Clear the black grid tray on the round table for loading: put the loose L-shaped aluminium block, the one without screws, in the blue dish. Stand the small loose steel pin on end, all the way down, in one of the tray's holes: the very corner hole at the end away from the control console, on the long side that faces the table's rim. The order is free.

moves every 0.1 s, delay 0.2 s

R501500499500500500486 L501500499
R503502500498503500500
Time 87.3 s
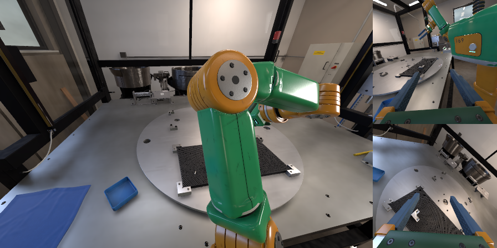C531 R534550347458549576564456563080e511512290 L434585252587507548548505412080e416573187

R506504501495508501474
R510507502492515502500
R514509503489521502487
R516508503489525502500
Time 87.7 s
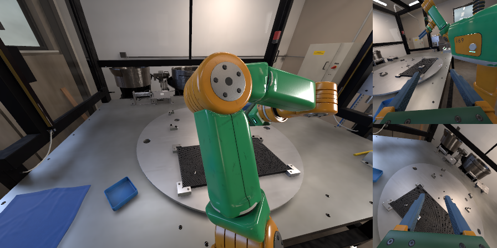C531 R535551348464553577569460560052e509512291 L434585252587508548548505412080e416573187

R517506503491528501500
R513504502494522500500e477520511
R507502500497511500500e488522519
Re497524525
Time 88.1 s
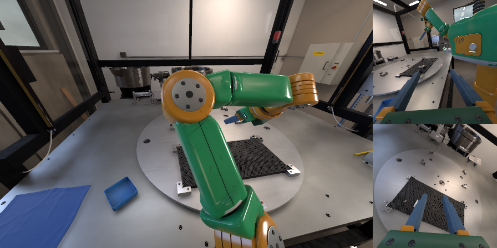C531 R541554350487563577586469540039e500517293 L434585252587508548548505412080e416573187

Re502524525
R503499500501502500486e501523521
R507499502500513500500e489518507
R511499504500524500500e478520498
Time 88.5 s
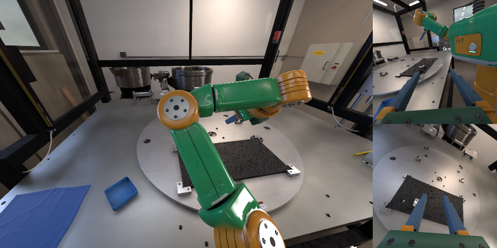C531 R543555350495565576590470532036e497527302 L434585252587508548548505412080e416573187

R509496505503529498500
R506493506507529497500
R500491508511528496500
R493492512515525496500
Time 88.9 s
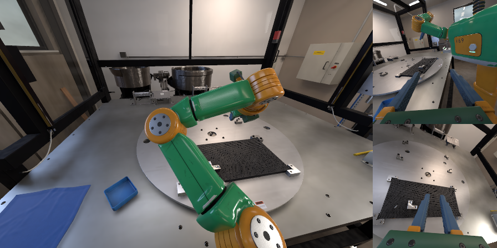C531 R546554352522563574595468500025e490536304 L434585252587508548548505412080e416573187

R480496516521521495500
R468503519524515495500e482573475
R457516519524506497500e492575468
R453529518521499500500e504572465
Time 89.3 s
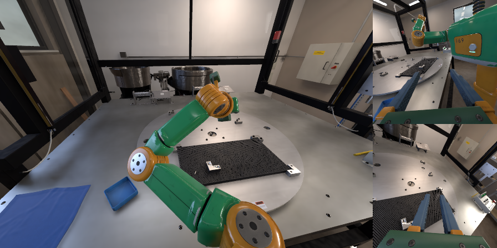C531 R540552358551542575586467460025e478557299 L434585252587508548548505412080e416573186

R456540513516494503500e519567468
R461548509510491505500e532561473
R467556504505490506500e540553475
R472560499501490507500e544544476
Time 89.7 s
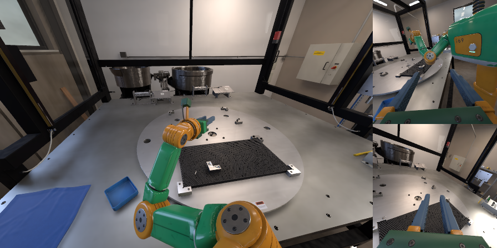C531 R522565365551520584586479453025e480588285 L434586252587508548548505412080e417573186

R478563494498491508500e543534476
R483565490496492508500e541525475
R489565486494493509500e538518475
R495565483492494509500e537512477
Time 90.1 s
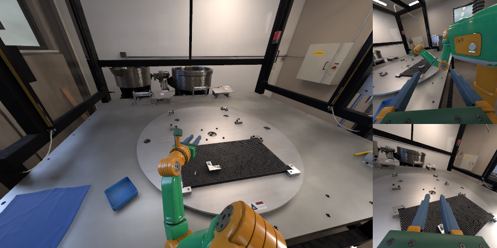C531 R511587364539521589592488462025e498608274 L434585252587508548548505412080e417573187

R501563481491496508500e533507478
R505559481491498507500e530503482
R506547485492499506500e524501490
R506535491494500504500e515500494
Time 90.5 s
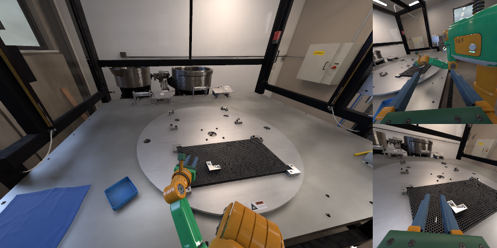C531 R508614358529533590595496471025e514613262 L434585252587507548548505412080e417573187

R505523496
R504514498498500501500
R502506499498500501500
hold
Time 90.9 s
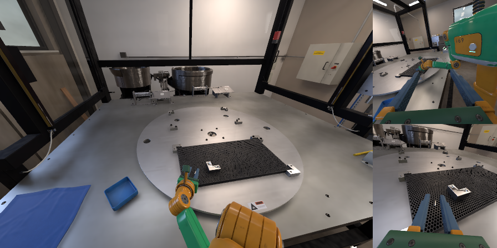C531 R510631353527541587596499471025e521614258 L434586252587507548548505412080e416573187

hold
hold
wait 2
R502500499
hold
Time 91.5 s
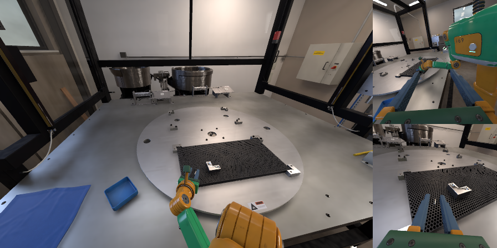C531 R511632353526542587596500471025e521614258 L434586252587507548548505412080e416573187

hold
hold
R502503501500501500500
R503507502500503500500
R503510503499505500500
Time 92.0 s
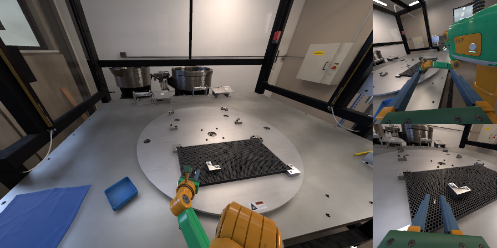C531 R511632353526542587596500471025e521614258 L434585252587507548548505412080e416573187

R502511502499505501500
R502510501
R502509501
R502506500
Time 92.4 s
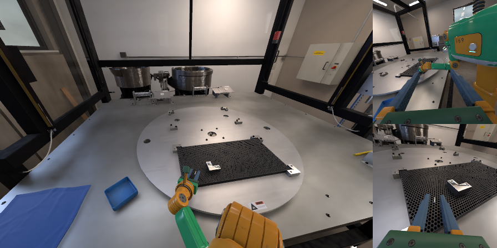C531 R512636354532543584594500465025e519614260 L434586252587507548548505412080e417573187

R501503499
hold
R500501500
R501500500500500500474
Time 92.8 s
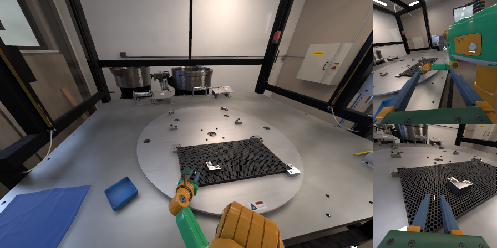C531 R512638354532543584594500465025e519614260 L434585252587507548548505412080e416573187

hold
hold
hold
hold
hold
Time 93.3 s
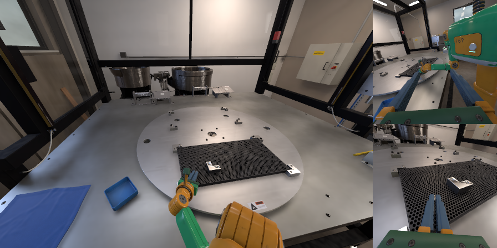C531 R512638355532543584594500465004e519614260 L434586252587507548548505412080e417573187

R500491498499502502500
R499481497498504504500
R497478496497509510500
R496480495496514516500e478498515
R495484493494517520500e476496520
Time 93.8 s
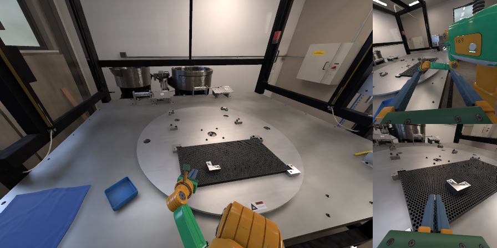C531 R511634354532546583593502463004e517614260 L434585252587507548548505412080e416573187

R495487492494519522500e472493521
R495489492494520522500
R495491492493519522500
R495493492493519522500
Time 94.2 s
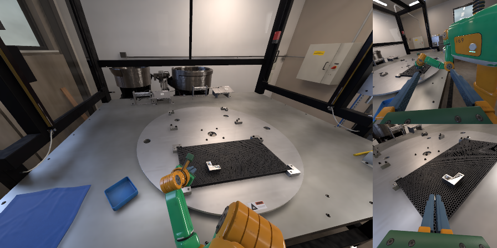C531 R509627351536563569575524439004e507612267 L434585252587507548548505412080e417573187

R495494492493519522500
R495495492494519522500
R496496492494519522500
R496498492493519521500
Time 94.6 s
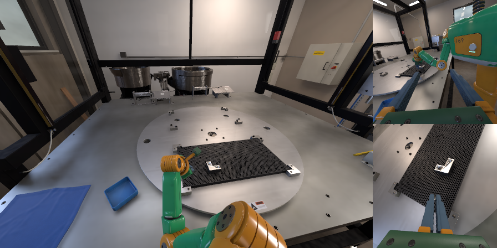C531 R506624348530579554549536421004e495606275 L434585252587507548548505412080e417573187

R496499491493519521500
R495499491493519522500e484480513
R496500491493518522500e481476511
R496502491493519522500e481474510
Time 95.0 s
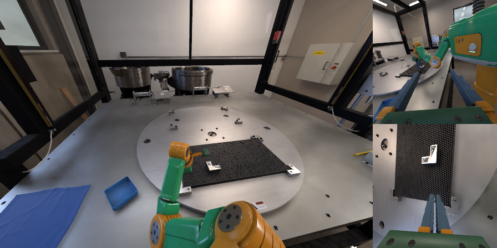C531 R503622344514592538508537407004e488599282 L434585252587507548548505412080e417573186

R496503490493519521500e482472509
R496505490493519521500e485471510
R496507490493518521500e488471511
R496509490493518520500e493473512
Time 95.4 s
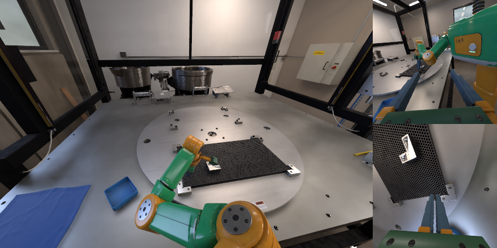C531 R501623341491596528472524407004e481588286 L434585252587507548548505412080e417573187

R497511491494517519500e496477512
R497514492495513514500e499484509
R498515493496508509500e500490506
R499513496498504504500e499495502
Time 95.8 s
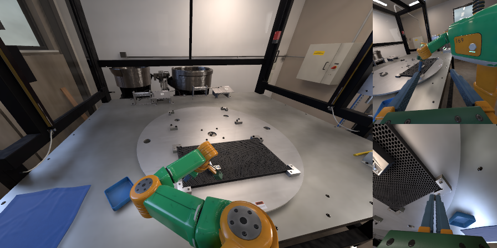C531 R499627338469592525445504416004e477577292 L434585252587507548548505412080e417573187

R500510497e499497500
hold
R501501499
hold
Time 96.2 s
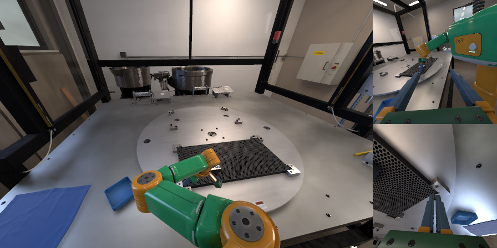C531 R498633336465591524441499419004e477575293 L434585252587507548548505412080e417573186

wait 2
R501501500
R500503500
R500504500
R501504500
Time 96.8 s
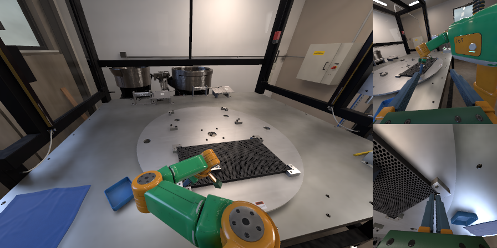C531 R498633336466591524441499419004e477575293 L434586252587507548548505412080e417573187

R501504500500500499500
R501504500
R501504499
R501503499
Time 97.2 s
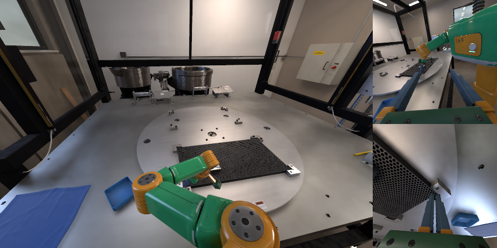C531 R498635337466591524441499419004e478576293 L434586252587507548548505412080e417573187

R501503499
R501504499
R501503499
hold
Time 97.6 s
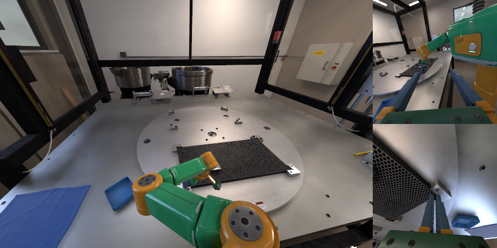C531 R498636337467591524441499419004e478576293 L434586252587507548548505412080e417573187

R501500500
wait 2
R501500500500500500510
R501500500500500500508
R501499499
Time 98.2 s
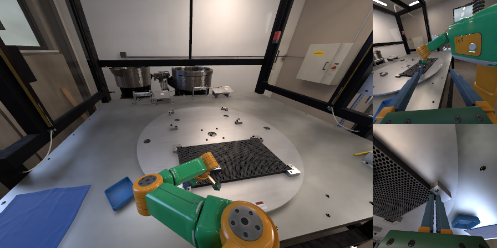C531 R498637337467591524441499419004e478577293 L434586252587507548548505412080e417573187

hold
hold
hold
hold
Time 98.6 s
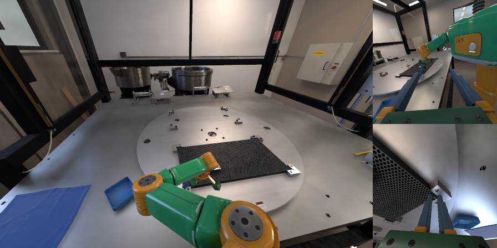C531 R498637337467591524441499419012e478577293 L434586252587507548548505412080e417573187

hold
R505489503501502501500
R511477508502506501500
R522472518503515502500
R532473527504523503513
R540478534505528503500
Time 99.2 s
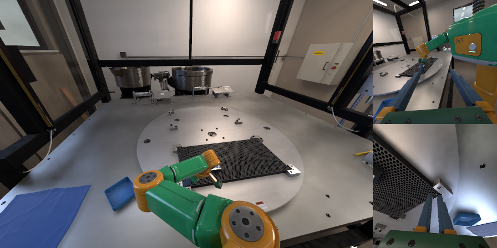C531 R500632338467591526438500422012e478574294 L434586252587507548548505412080e417573187

R544484537506530503519
R544491537506530503500
R542498536506529503513
R533505530505523502500e513504510
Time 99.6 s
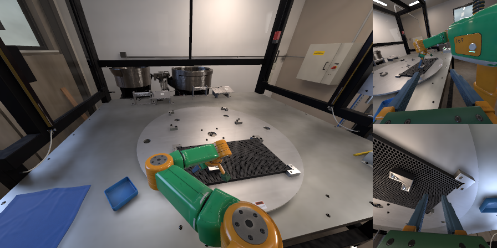C531 R513624350474588540417501445035e484568304 L434586252587507548548505412080e417573187

R524510522504517501500e510508506
R514511512503509500500
R507509505
R502505501
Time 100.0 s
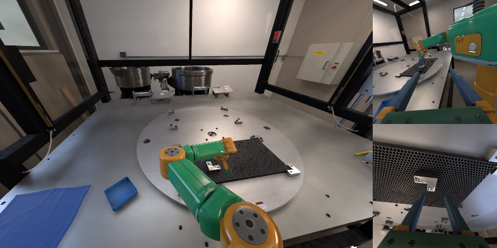C531 R528625364488584553402499480050e491569310 L434585252587508548548505412080e416573186

hold
hold
hold
hold
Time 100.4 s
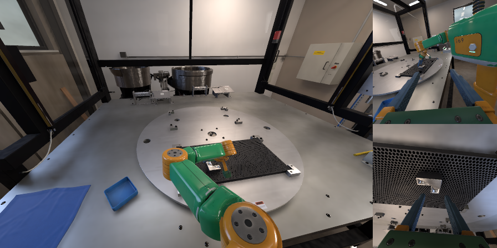C531 R530627366490583554402499483050e492570310 L434585252587508548548505412080e416573186

hold
hold
R500499498
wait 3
R500508500
R500516501
R500519502499501500500
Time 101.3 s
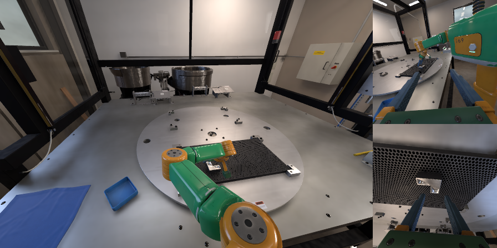C531 R530627366490583555402500483050e492570310 L434585252587508548548505412080e416573186

R500518502
R501514501500500500500
R501508499
hold
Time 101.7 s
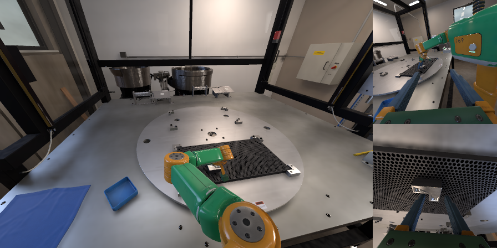C531 R530635367490584554401499483050e493573310 L434585252587508548548505412080e416573186

hold
hold
R501500499500500500460
R501500499500500500460
R501500499500500500460
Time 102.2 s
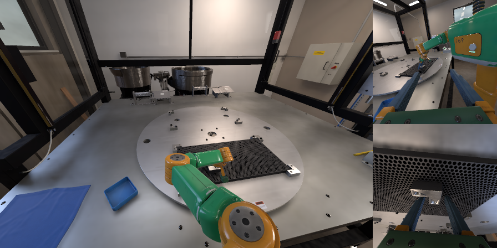C531 R530637367490584554401499483050e494575310 L434585252587508548548505412080e416573186

R500499499500500500475
hold
hold
hold
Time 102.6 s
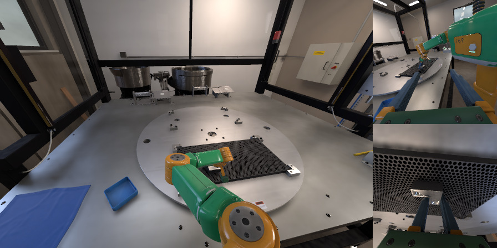C531 R530637367490584554401499483025e494575310 L434585252587508548548505412080e416573186

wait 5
R496488497
R489478495
R475473491500496500500
R461473487500492500500
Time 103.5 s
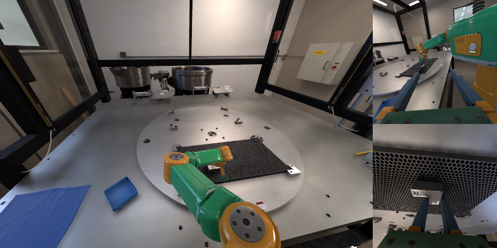C531 R529635367490584554401499483025e493574309 L434585252587508548548505412080e416573186

R449476485500489501500e470488474
R443480483500487501500e470488469
R441485482500486501500e473490466
R439488483500486501500e477490465
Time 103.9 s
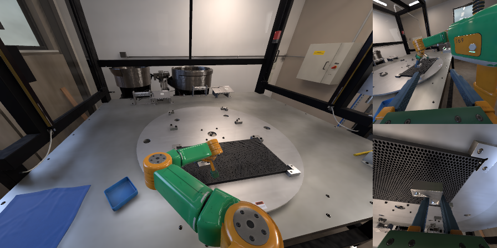C531 R512623362485584553404500472025e482567302 L434585252587507548548505412080e417573186

R439492483500486501500
R441495483500487501500e486487469
R449497485499489501500e492466478
R457498487499490501500e500452490
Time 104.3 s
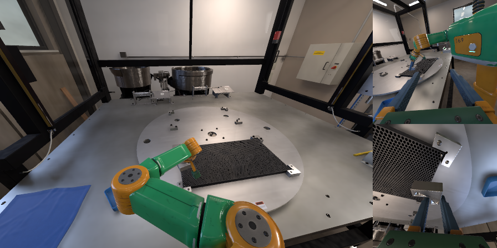C531 R487620355476584549411501455025e472563287 L434586252587507548548505412080e417573186

R462498488500491500500e504457493
R458499486500490500500e505469494
R449501484499488500500e505476494
R441504483499487500500e505484498
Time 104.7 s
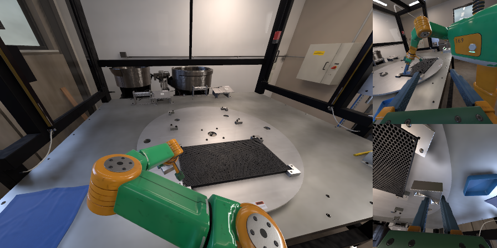C531 R468619350469584546417501444025e471548281 L434585252587507548548505412080e417573186

R439506483500488501500e502494500
R440508483500488502500
R442512483500488501500
R446518484500490501500
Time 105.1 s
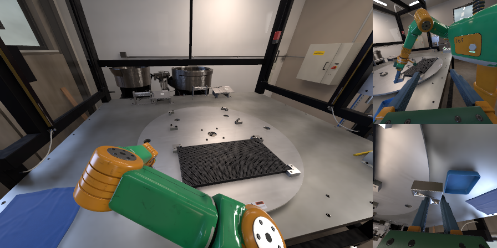C531 R444621344463584539428501430025e472541279 L434585252587507548548505412080e417573186

R451524485500493501500
R463526489500496502500
R478526493
R491521496
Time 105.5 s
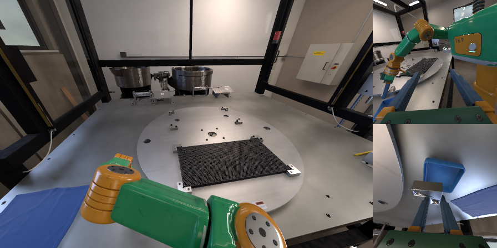C531 R421630337458584534438501422025e470551279 L434586252587508548548505412080e417573186

R499515497
R502508498
R503503499
hold
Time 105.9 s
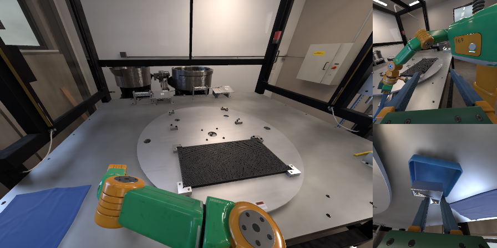C531 R417638336457584534438500421025e470561281 L434586252587508548548505412080e417573186

hold
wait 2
R504499499
R505500500
R505500500
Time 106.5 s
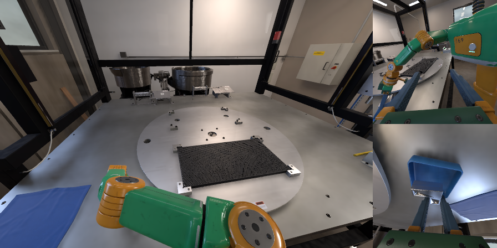C531 R417638336457584534438500421025e470562281 L434586252587507548548505412080e417573186

hold
hold
hold
R502504498500499500500
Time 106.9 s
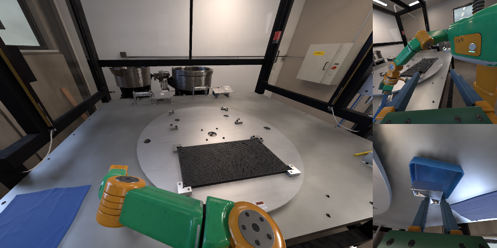C531 R417639336457584534438500421025e470561281 L434586252587507548548505412080e417573186

R502510497499499500500
R502514498
R502515498
R502514498500499500500
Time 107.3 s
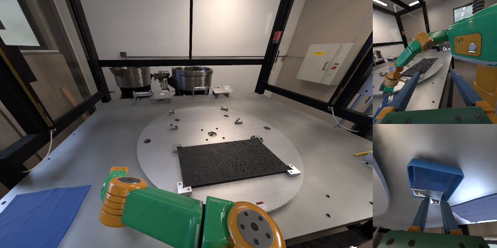C531 R417642336457584533439499421025e470563282 L434586252587507548548505412080e417573186

R502511498
R502507499
R503504499
hold
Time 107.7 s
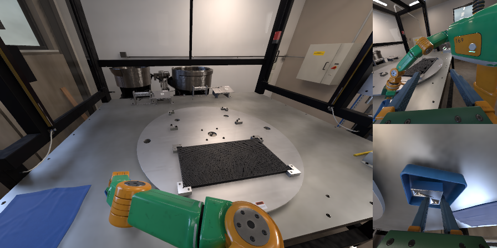C531 R417648336457584532439499421025e472569284 L434586252587507548548505412080e417573186

hold
hold
R503500500500500500511
hold
